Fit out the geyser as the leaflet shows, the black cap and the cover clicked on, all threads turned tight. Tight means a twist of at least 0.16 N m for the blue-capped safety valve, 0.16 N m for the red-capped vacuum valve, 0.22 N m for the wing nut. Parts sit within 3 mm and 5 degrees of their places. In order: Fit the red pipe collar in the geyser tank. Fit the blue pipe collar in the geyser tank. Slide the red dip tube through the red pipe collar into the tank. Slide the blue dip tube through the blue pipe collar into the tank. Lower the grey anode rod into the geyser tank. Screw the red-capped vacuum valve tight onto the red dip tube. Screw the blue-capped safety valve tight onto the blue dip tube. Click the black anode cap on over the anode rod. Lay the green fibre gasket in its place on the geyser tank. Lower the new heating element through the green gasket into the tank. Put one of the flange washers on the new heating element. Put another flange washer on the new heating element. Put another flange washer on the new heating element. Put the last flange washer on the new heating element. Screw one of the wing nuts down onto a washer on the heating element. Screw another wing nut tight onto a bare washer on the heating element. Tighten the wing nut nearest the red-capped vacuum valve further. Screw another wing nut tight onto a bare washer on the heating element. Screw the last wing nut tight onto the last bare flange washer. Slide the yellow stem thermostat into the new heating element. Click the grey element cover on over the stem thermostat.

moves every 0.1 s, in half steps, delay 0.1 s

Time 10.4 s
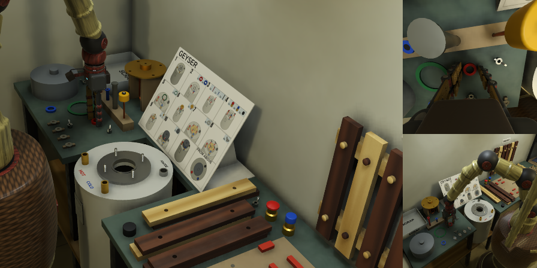C533 R425740643500600500543500410042e404583587

hold
hold
R499496498500500500497
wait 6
R499478491
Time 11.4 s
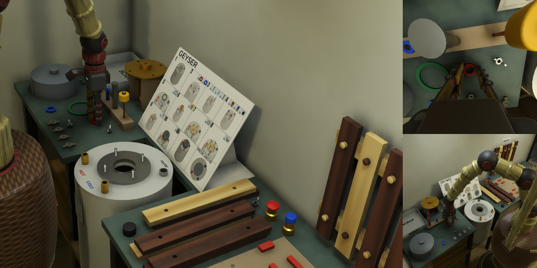C533 R425739643500600500543500410033e404583587

R500456481
R500440455
R501438426
R504448404
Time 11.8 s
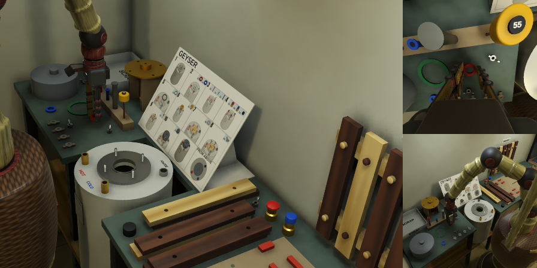C533 R425731636500600500543500410033e402574577

R506458393
R506470388
R506474388
R505478386
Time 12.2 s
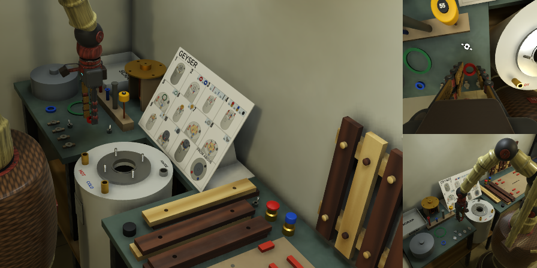C533 R426723614500600501543501410033e401564562

R505478386
R506482384
R505488386
R503498399
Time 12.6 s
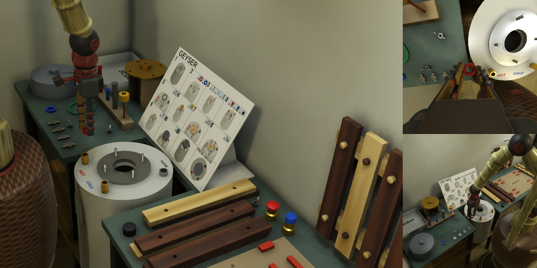C533 R427720594500600501543501410033e399559550

R503508418
R504516446
R503520470
R500516486500500500500
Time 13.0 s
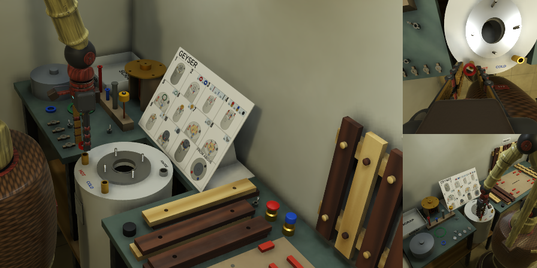C533 R428721577500600501543501410033e400558542

R500510493
R500504496
hold
R499498498
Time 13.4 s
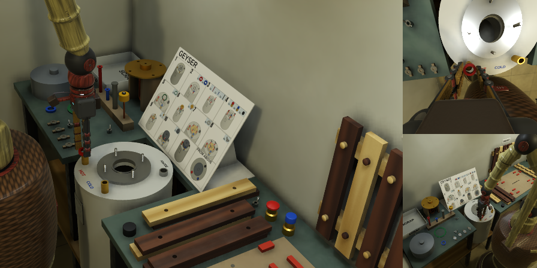C533 R428725575500600501543501410033e402559544

R499498498
hold
hold
R498500501499500498500
R498502504
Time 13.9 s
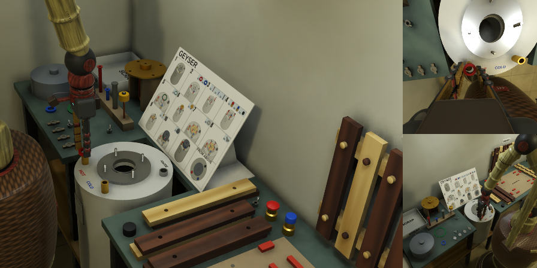C533 R428725575500600501543501410033e402559544

hold
R499502498
R500502496
R500502496
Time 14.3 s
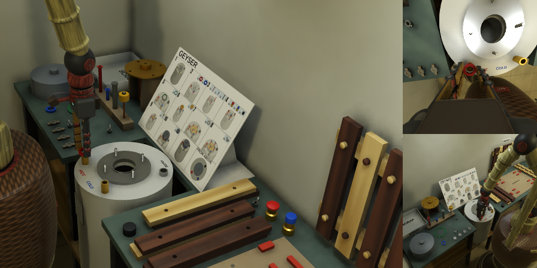C533 R428726576501600500543500410033e402560545

R499502498
R499504498
R499504498
R499506498
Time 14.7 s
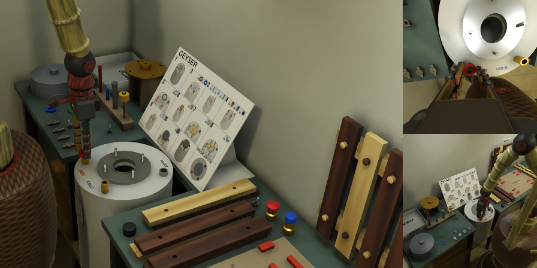C533 R428727576500600500543500410033e403561546

R499510498
R501514497
R501520497
R498524497
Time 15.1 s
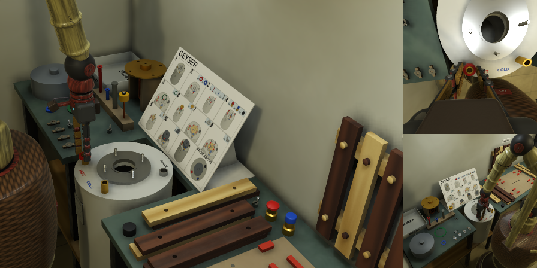C533 R428730576501600500543500410033e404563548

R498520497
R499512498
hold
hold
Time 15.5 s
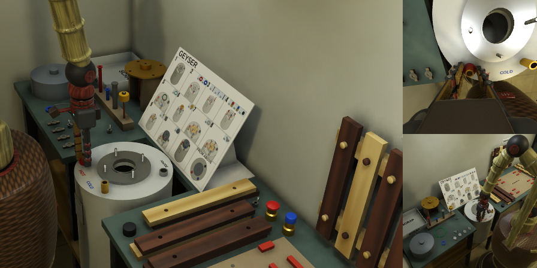C533 R428735576500600500543500410033e407566551

hold
R499498498500500500509
hold
hold
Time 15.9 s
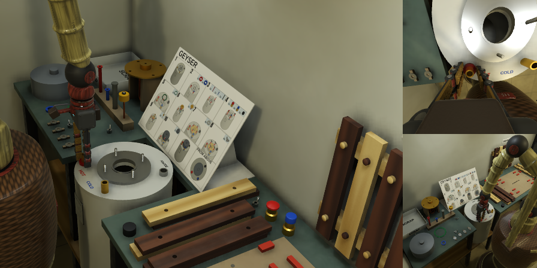C533 R428735576500600500543500410033e407566551

hold
hold
hold
hold
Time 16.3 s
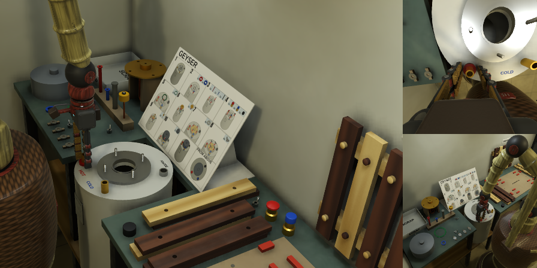C533 R428735576500600500543500410043e407566551

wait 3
R501476497
R499454498
R494432506500498500500
R486428518500496500500
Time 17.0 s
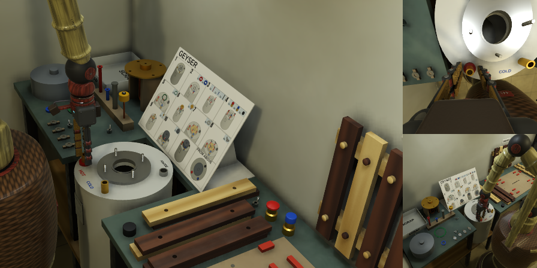C533 R428730576501600500543500410043e405563548

R471444551500494500500
R455470580500492500505
R447490596498490501500
R445498600501490502500
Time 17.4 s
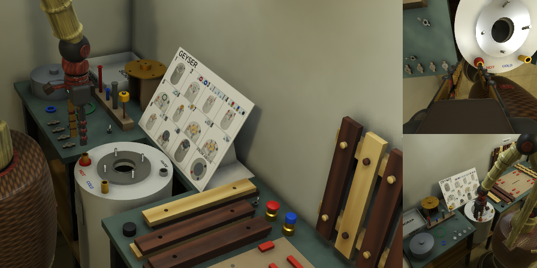C533 R421719588501600500548499412043e395558548

R443502599501492502500
R443502594501492502500
R443504594501492502500
R444506596504492502500
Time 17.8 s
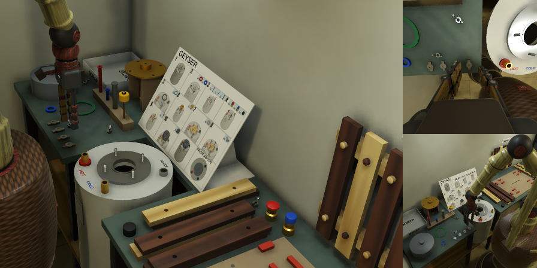C533 R411720607501600499552498415048e392561557

R443508599504492502500
R443508599503492501500
R442508597501492502500
R442510597501492502500
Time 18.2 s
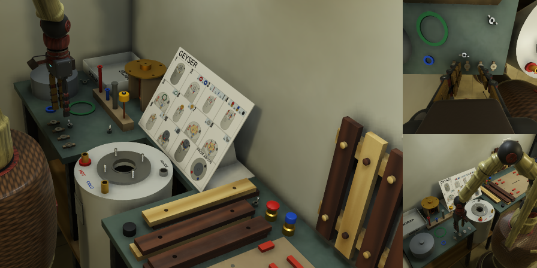C533 R400722628501600499557499418048e387566570

R444516596504492502500
R446522592503492501500
R455526580503492501500
R464528563501492502500
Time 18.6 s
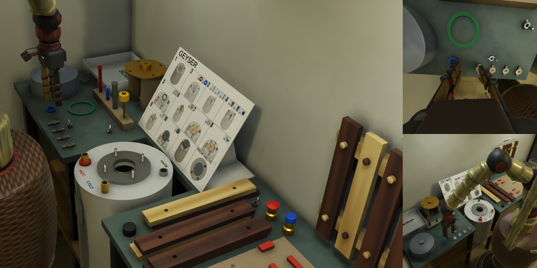C533 R387726650501600499562499422048e381576586

R477526538
R486520518503498501500
R493514507503498501500
R497508502
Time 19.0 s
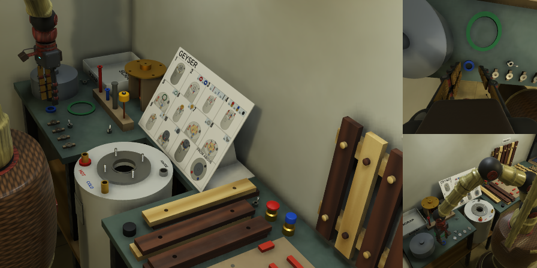C533 R383731658501600499564499424048e380581591

R499504498
R499502498
hold
hold
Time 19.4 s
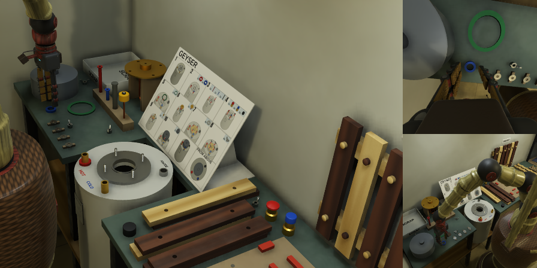C533 R383733659500600500565500424048e380582592

hold
R499512494
R497528492
R497532492
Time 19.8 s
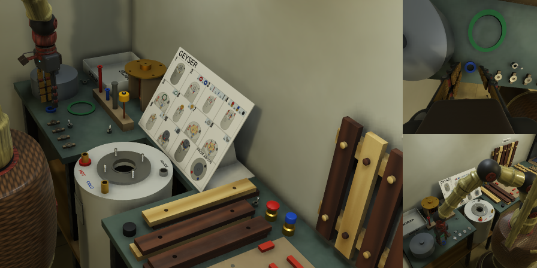C533 R383736658500600500565500424048e379584593

R498522497
R500510496
hold
hold
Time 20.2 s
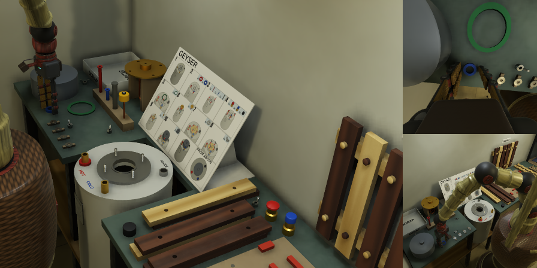C533 R383740658500600500565500424048e379586595

R499496498502500499484
hold
R499496498500500500500
hold
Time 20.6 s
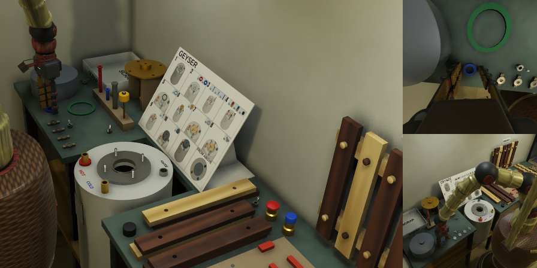C533 R383740658501600500565500424048e379586595

hold
hold
hold
hold
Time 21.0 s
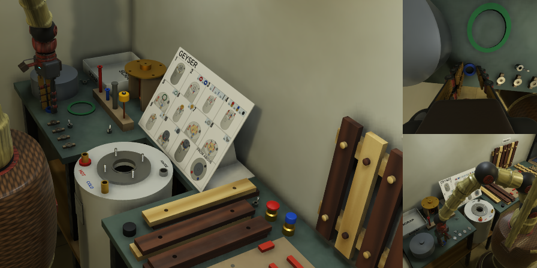C533 R383739658501600500565500424034e379586595

R499496498500500500497
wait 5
R503480489
R510462478
R527450453
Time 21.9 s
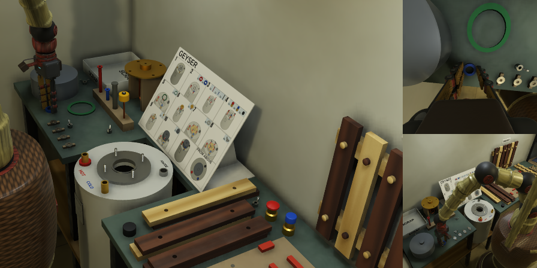C533 R383739657501600500565500424033e380585594

R541452425
R549458408
R553466404
R554476401
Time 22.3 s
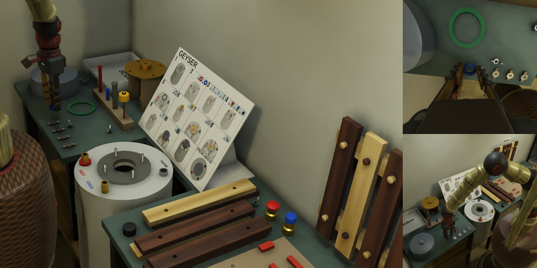C533 R390729644500600501565500424033e384575582

R554480401
R554482401
R555482400
R557484399
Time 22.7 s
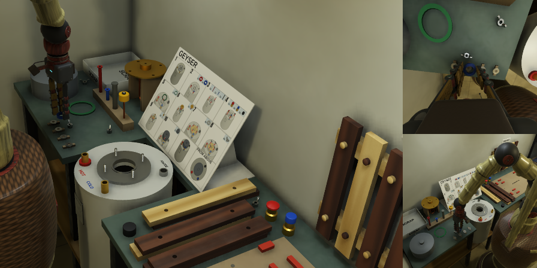C533 R404725621500600501565501424033e390565566

R557486399
R554488398
R555488400
R555486400
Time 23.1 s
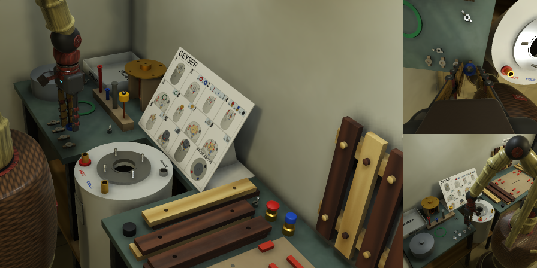C533 R414723603500600501565501424033e394561556

R555486400
R557488399
R557490399
R557492399
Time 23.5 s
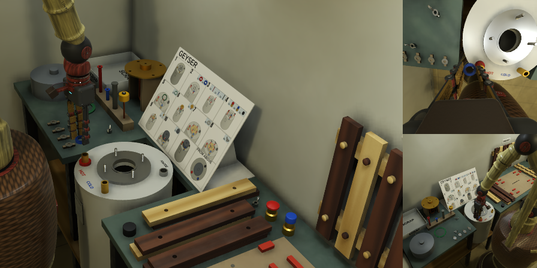C533 R427720579500600501565501424033e399557541

R555494400
R555498400497500499500
R557500401
R550508410
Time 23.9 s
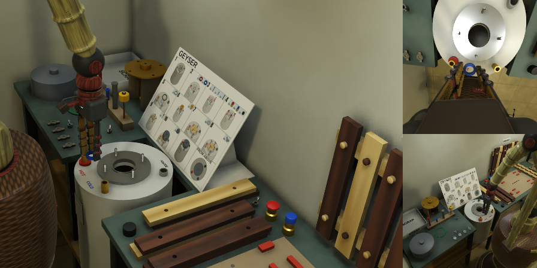C533 R439720558500600501565501424033e403556532

R541514425
R527516448
R516514469
R508512486
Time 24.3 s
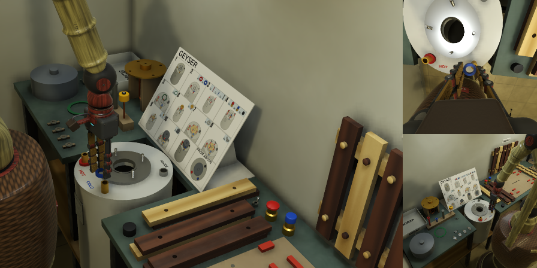C533 R447723545500600501565501424033e409558528

R506508494
R501506497
hold
R498500497
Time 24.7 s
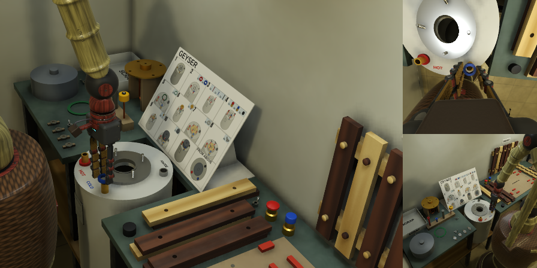C533 R448725544500600500565500424033e411559529

hold
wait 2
R501498497
R502500499
R501502497
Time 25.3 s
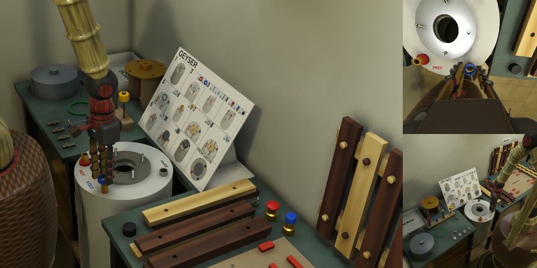C533 R448725544500600500565500424033e411559529

R499502498
R499502498
R499502498
R499502498
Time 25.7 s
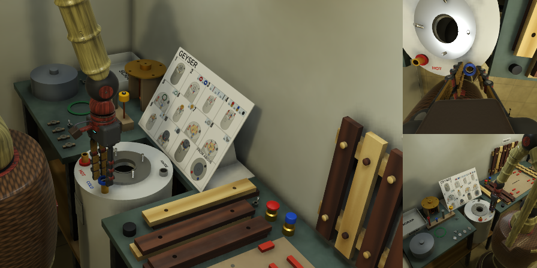C533 R448726544500600500565500424033e412560529

R501502497
R501504497
R499506498
R499510498
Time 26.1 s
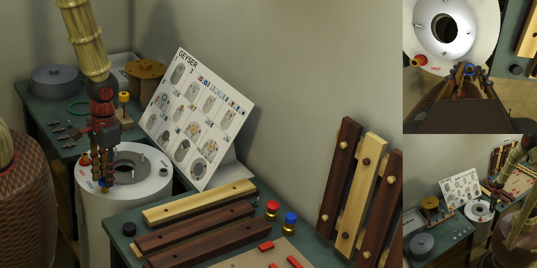C533 R448727544500600500565500424033e413561530

R499514498
R499522498
R499524498
R497520499
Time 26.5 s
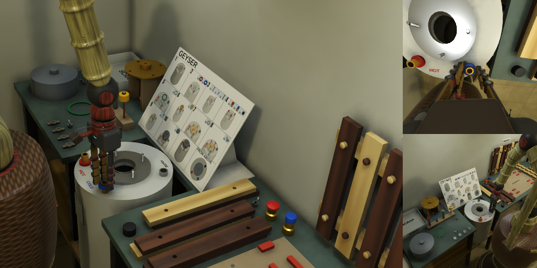C533 R448732544500600500565500424033e418564532

R499512498
R499504498
R498500497
hold
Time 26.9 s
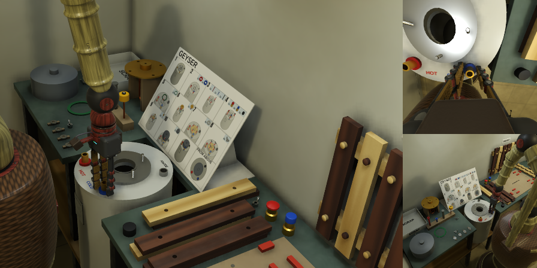C533 R448735544500600500565500424033e420566532

hold
R499496498500500500509
hold
R499498498
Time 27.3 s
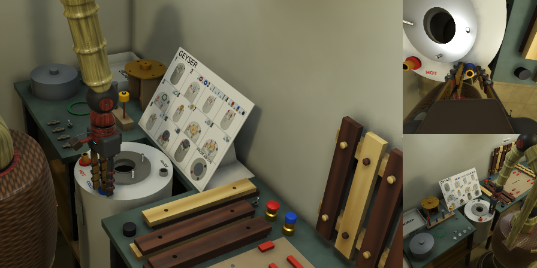C533 R448735544500600500565499424033e420565532

R499498498
hold
hold
hold
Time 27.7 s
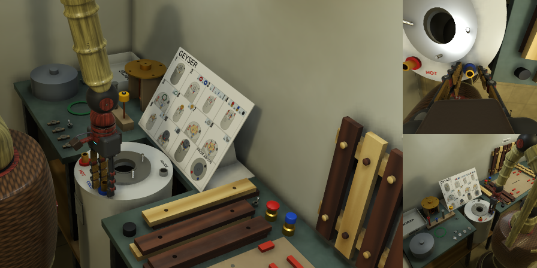C533 R448735544500600500565499424043e420566532

hold
R499478498
R500454500
R498432508
R492424521500500500486
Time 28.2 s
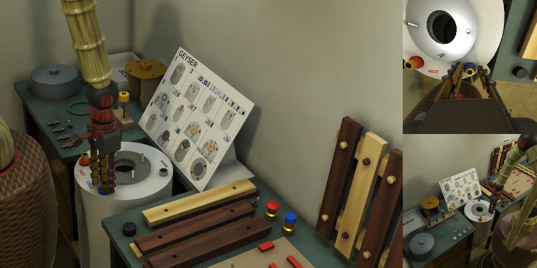C533 R448729544500600500565499424043e412560530

R489432554
R483450586
R483464605
R481470610
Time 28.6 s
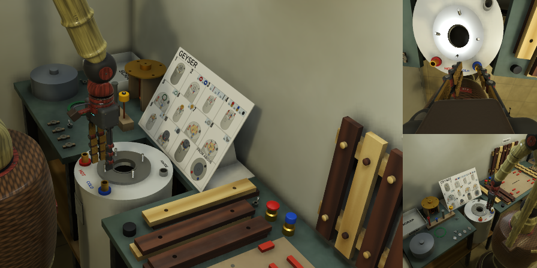C533 R446717554501600499565498424037e403555531

R479474607
R478474608
R478476608
R479478610
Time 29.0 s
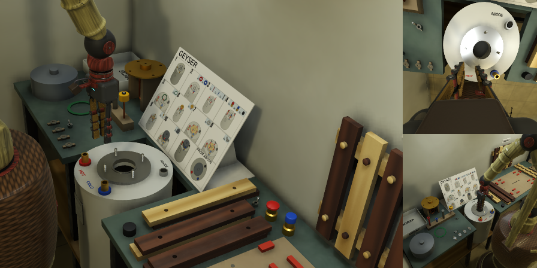C533 R442711578501600499565498424029e400555538

R479478610
R479478610
R479480610
R478480608
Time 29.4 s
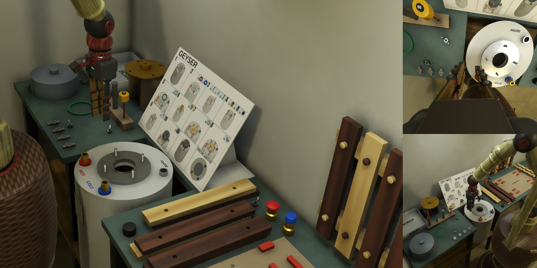C533 R438707601501600499565498424029e399556548

R479480610
R479480610
R479480610
R480478609
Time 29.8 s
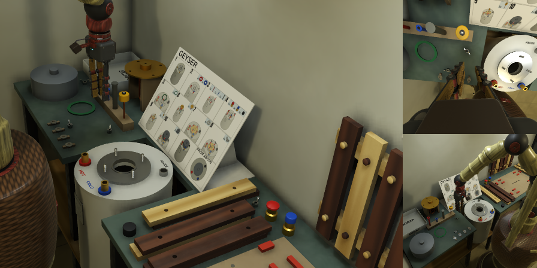C533 R433703624501600499565499424029e399559559

R479480607
R479482607
R478484608
R478486608
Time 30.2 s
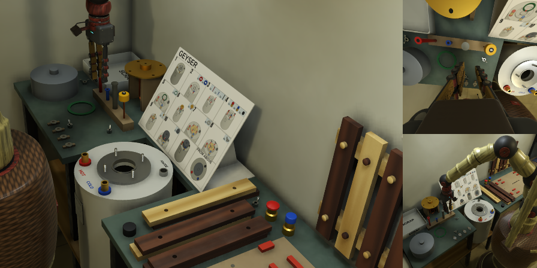C533 R429700648500600499565499424029e399565572

R478488608
R478492605
R482498593
R485506575
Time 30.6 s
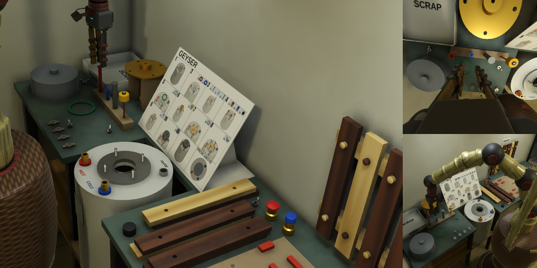C533 R425698671500600499565499424029e398573586

R490510549
R492510526
R496508509
R499506503
